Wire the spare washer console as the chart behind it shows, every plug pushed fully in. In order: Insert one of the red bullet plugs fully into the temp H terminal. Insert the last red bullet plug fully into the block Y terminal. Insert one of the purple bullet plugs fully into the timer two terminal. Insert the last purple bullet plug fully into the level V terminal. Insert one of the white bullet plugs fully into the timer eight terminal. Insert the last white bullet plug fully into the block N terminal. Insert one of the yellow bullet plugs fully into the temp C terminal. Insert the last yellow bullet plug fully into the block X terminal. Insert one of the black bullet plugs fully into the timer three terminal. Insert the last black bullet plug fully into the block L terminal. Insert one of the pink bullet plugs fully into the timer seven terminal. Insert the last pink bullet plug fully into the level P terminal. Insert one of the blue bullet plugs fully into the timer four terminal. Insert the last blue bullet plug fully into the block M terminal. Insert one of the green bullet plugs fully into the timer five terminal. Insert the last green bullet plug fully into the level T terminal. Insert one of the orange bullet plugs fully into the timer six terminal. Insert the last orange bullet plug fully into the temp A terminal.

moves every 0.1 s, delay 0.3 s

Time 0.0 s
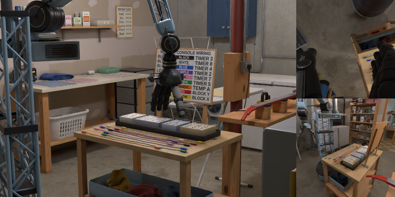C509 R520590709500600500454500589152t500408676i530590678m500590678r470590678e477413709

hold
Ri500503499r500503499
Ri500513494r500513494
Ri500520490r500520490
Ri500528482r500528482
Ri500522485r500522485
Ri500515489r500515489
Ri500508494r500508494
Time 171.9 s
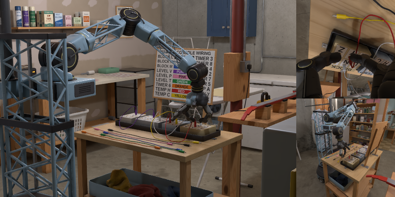C509 R562630823502597526406493535020t500477658i530624657m500521660r470625657e472498846

R501506498
hold
hold
hold
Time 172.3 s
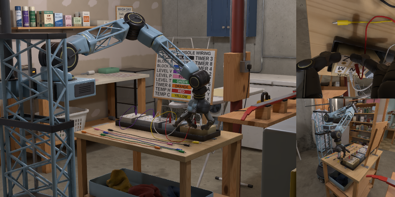C509 R563637820503596527410491542020t500477658i530624657m500521660r470625657e477504844

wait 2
R495502496
R490505492500499500500
R484510487500497500500
R482513485500496500500e501505501
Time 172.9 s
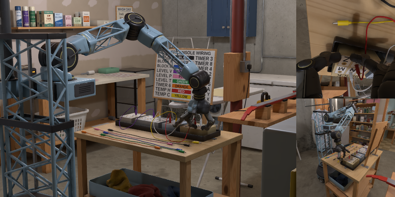C509 R563638820503596527410491542020t500477658i530624657m500521660r470625657e477504844

R482517484500496500500
R485520487500496500500
R490521490500497500500
R495521495499497500500
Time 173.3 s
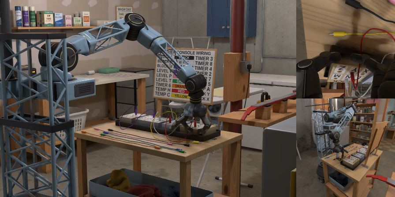C509 R557642815502596527408491539020t500477658i530624657m500521660r470625657e478504844

R498516498
R499511500
R498505497
R495502494
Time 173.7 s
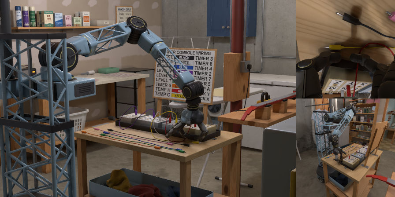C509 R554650811501596527406492534020t500477658i530624657m500521660r470625657e480509844

R493500492
R491500490
R490500489
R491500490
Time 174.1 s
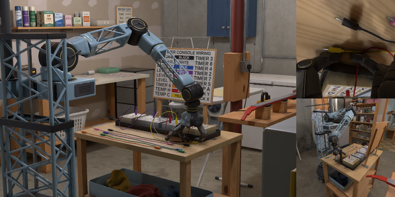C509 R552652810501596527406492534020t500477658i530624657m500520660r470625657e480511844

R495498494
R499496498
R501494501
R500494501
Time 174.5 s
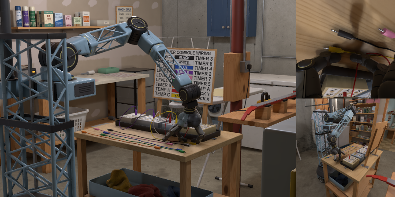C509 R549652806502596527406492534020t500477658i530624657m500520660r470625657e481509843

R500493501498496500500
R501494501495492499500
R501494502492487497500e485504515
R500494502491484497500e482507518
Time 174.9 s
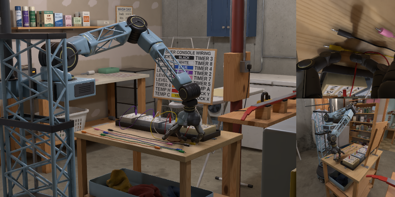C509 R549650806501596527406492534020t500477658i530624657m500520660r470625657e480508843

R500494502490483497500e479505519
R500494501489483496500e479505518
R499494501489483496500e478505518
R499494501489483496500e477505518
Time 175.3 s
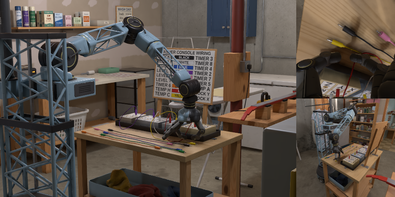C509 R549648806500599517401498516020t500477658i530624657m500520660r470625657e475509848

R499495501489483497500e478507517
R500494501490483497500e477507517
R499494502490483496500e477506516
R499495500489483496500e476507516
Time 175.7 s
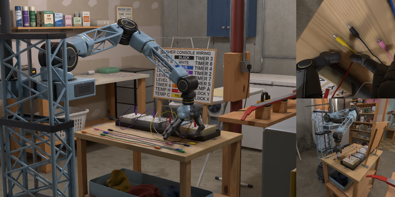C509 R549646806503600503400504492020t500477658i530624657m500520660r470625657e467511855

R498495501489483496500e475508516
R498495500489483496500
R498494500490483496500
R498495499490483496500
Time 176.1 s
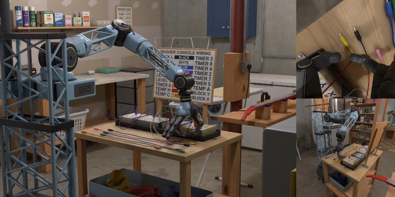C509 R549643806509599490405505468020t500477658i530624657m500520660r470625657e458513861

R498496499489483496500
R497496499489483496500
R496496498489483497500
R496496497489483496500
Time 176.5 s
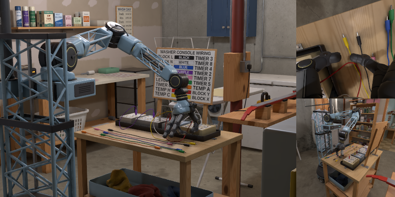C509 R548641806518596479416504446020t500477658i530624657m500520660r470625657e449515866

R496497497489483496500
R495497497490484496500
R496498497491486497500e482506507
R497498496493489498500e486503505
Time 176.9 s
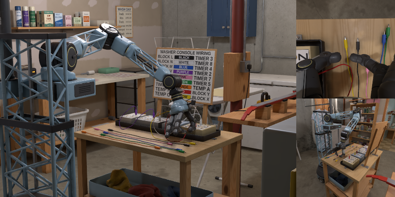C509 R547640805529591471432498427020t500477658i530624657m500520660r470625657e440518871

R498499498496494498500e491501503
hold
hold
hold
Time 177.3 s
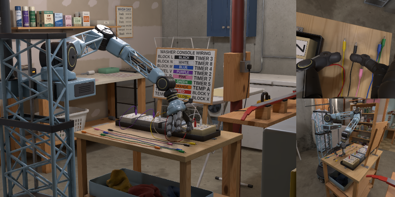C509 R546639804537587467445492417020t500477658i530624657m500520660r470625657e433519873

R504505498497500497500
R508509496494500493500
R510513495490499489500
R510513495489500486500
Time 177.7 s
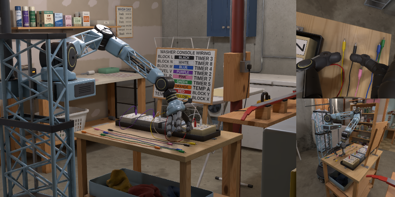C509 R546639804539586467446491416020t500477658i530624657m500520660r470625657e432519873

R508514496488500485500e467562508
R507513497488500486500e466565504
R506514498490499487500e467564500
R505516498491499489500e470563496
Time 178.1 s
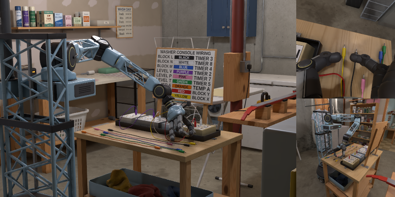C509 R550643801551574456445489417020t500477658i530624657m500520660r470625657e426534877

R503515499494499492500
R502514499m500499500
R501515501t500503500m500496500
R501515501t500504500m500495500
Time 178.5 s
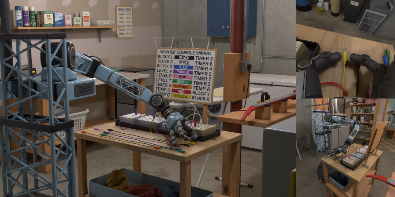C509 R553648800562558447443486419020t500477658i530624657m500520660r470625657e413559877

R501515501t500504500m500495500
Rt500504500m500495500
Rt500503500m500495500
Rt500503500m500495500
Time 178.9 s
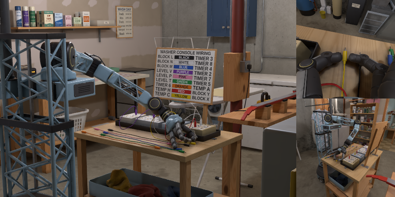C509 R552650800564558450444492418013t500481658i530624657m500517660r470625657e414557877

Rt500503500m500495500
Rt500500499m500497498r500499501
Rt500508494i500496504m500483490r500495505
Rt500516488i500493506m500471479r500493506
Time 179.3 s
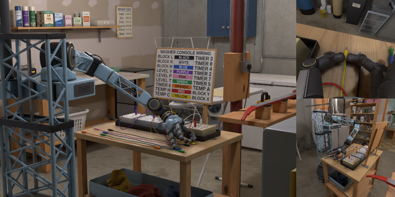C509 R552651800565558450445490417003t500486658i530624657m500513661r470625656e415556877

R504510500t500521484i500493506m500465472
Ri500492506m500465474r500493506
R503508500t500518488i500492506m500471480r500492506
R503507500t500517489i500492506m500472481
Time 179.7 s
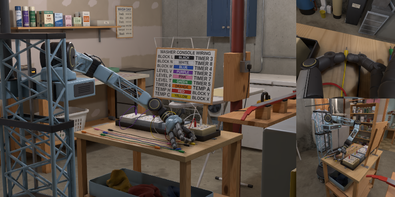C509 R552651800564558450445490417000t500489656i530620661m500507656r470623659e414558877

R502503499t500515490i500492505m500475483r500492506
R501498497t500513492i500492505m500477486r500492506
R495492491t500511493m500480488r500492506
R488487483t500512493i500495503r500492506
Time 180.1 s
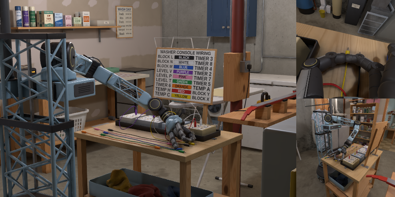C509 R552651800564557449445488417000t500490656i530612667m500507657r470620661e413560877

R481486477t500513492m500479487r500492505
R479490475i500498501m500478486r500493504
R481490479t500514491i500499500r500495503
R483489483i500499500m500477485r500495503
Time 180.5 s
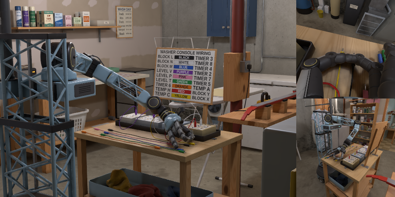C509 R549647796563557447444486418000t500490657i530604672m500507657r470611668e412558878

R489490490t500515490i500499500m500476484r500496502
Rt500513490i500495502m500478485r500494503
R498500499t500510493i500491504m500483489r500491504
R499501499t500506495i500491504m500489493r500491504
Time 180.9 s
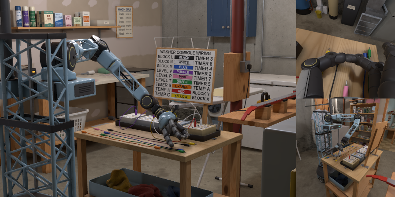C509 R542643788563557447444486418000t500490657i530602673m500506657r470604672e423534877

Rt500502497i500491504m500495497r500491504
Rt500498499i500491503m500501500r500491504
Rt500497500i500498501m500503501r500497501
R501499503501500502500t500497500i500504499m500504501r500503499
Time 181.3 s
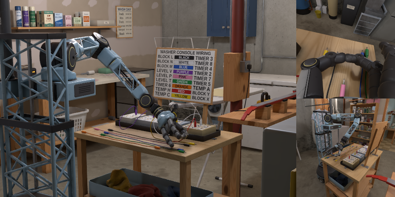C509 R541642787563557447444486419000t500489657i530594676m500506657r470595676e424530877

R502497508504501505500t500494501i500518492m500508502r500516492
R505495515508502508500t500490501i500529484m500512502r500523488
R506494520511502512500t500490501i500521488m500512502r500527483
R507494523512502514500i500516489m500508501r500517489
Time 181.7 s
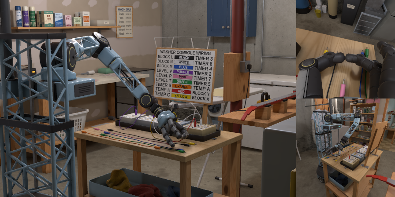C509 R541642788562558447444486418001t500486657i530592677m500510658r470592677e425529877

R508493524513502515500t500497500i500510491r500513490
R507494522512502515500i500509493m500501500r500507494
R506494516511502513500r500505496
R503497508508501509500t500501500m500499499
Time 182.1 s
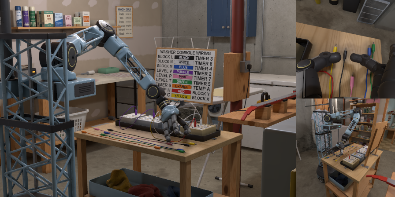C509 R543640796550574455443489418022t500476658i530618663m500522660r470618662e433513872

R501498504m500499500
Rm500499500
Rm500499500
hold
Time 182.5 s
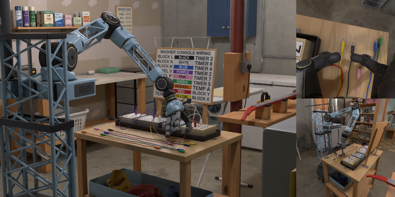C509 R545639802538585464443491418023t500476657i530625657m500522660r470625657e442502866

hold
R500500500
R502502499499500499500
R506507497496500496500
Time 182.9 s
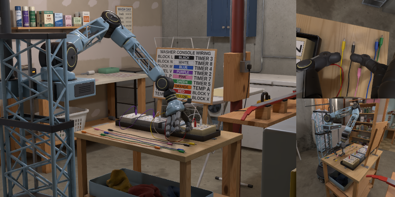C509 R545639802537586465443491418021t500477657i530625657m500521660r470625657e443501865

R509510496493500492500e485539516
R509512496490500489500e473553522
R508511497489500488500e465563523
R507511497489500488500e463568520
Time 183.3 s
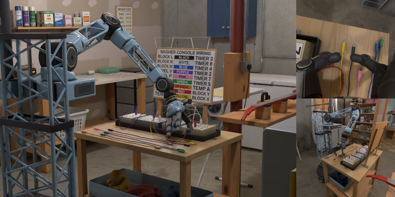C509 R546640802540584462443490419021t500477657i530625657m500521660r470625657e442504867

R506511498490500489500
R506511497491500490500e462572510
R505513498491500490500e465573504
R505515498492500491500
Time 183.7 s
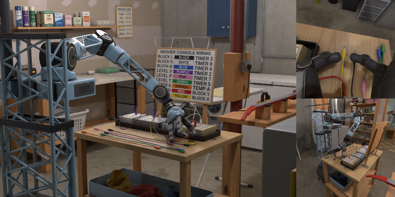C509 R550644800551571451441488420021t500477657i530625657m500521660r470625657e431526875

R502515499495499494500
R501512499t500501501m500498500
R501514500t500504501m500495500
R501514501m500495500
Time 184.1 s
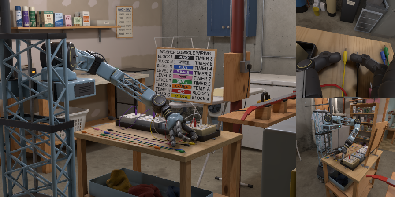C509 R552649799559558444439487422021t500477657i530625657m500521660r470625657e417554877

Rt500504500m500495500
Rt500503500m500495500
Rt500502500m500495500
Rt500497500m500495500
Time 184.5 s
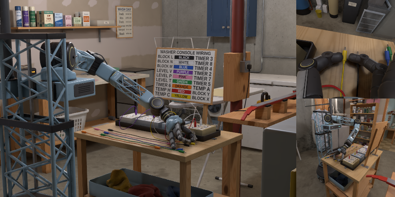C509 R552651798561558446440489420011t500483658i530625657m500517660r470625656e417554877

Rt500501499i500499501m500494497
Rt500510493i500495504m500480487r500496504
R502504502t500519488i500493506m500469477r500492507
Rt500521485i500493506m500465472r500491508
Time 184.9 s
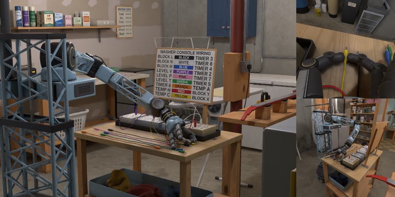C509 R552652798560557445441486421005t500485658i530625657m500514661r470626656e416558877

Rt500521485i500492506r500489509
Rt500522484i500492506m500464471r500489509
Ri500492506r500490508
Ri500492505r500492506
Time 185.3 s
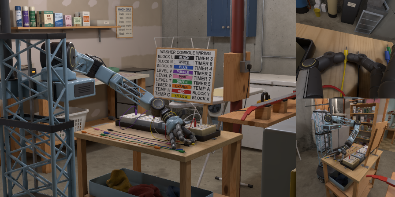C509 R552652798560557444440485421004t500486658i530618662m500513661r470624658e416559877

Ri500492505
Rt500522484i500493504
Ri500492504
hold
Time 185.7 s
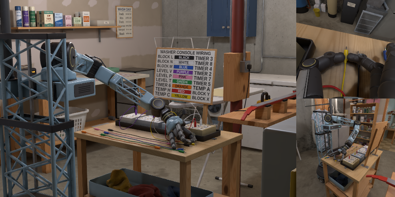C509 R552652798560557444440485421004t500486658i530608670m500514662r470623658e415560877

Ri500494503
Ri500494503m500463470
hold
R502503501
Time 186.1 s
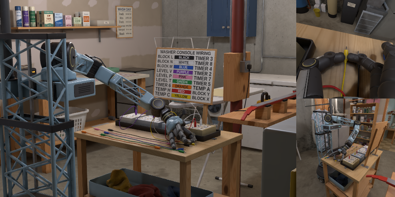C509 R552652798560557444440485421004t500487658i530600674m500514662r470623658e415560877

R502502501
R502497501
R502492501
R499487497
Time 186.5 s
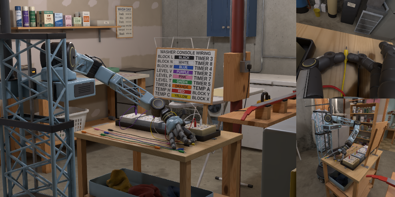C509 R552652798560557444440485421004t500487658i530595676m500514662r470623658e415560877

R494484492t500522484r500492506
R488487485r500492505
R484493481r500492505
R483496479500501500500m500462469r500492505
